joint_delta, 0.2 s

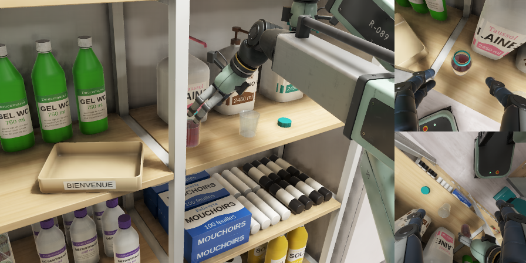R joints 50 115 11 0 -115 -140, 301 -470 244, 0 0 -100, 0 100 0, 126, tips 0 -75 146, 12 74 147, -12 74 147. L joints -59 92 213 -22 -65 131, 499 -427 124, 52 -21 -83, -38 -92 0, 94, tips 0 56 145, 12 -54 147, -12 -54 147. Torso joints 679. Camera 337 415 507, 19 -86 -47, -97 -23 4

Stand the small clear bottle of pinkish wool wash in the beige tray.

L511477518501525498487t500492500i500505500m500505500
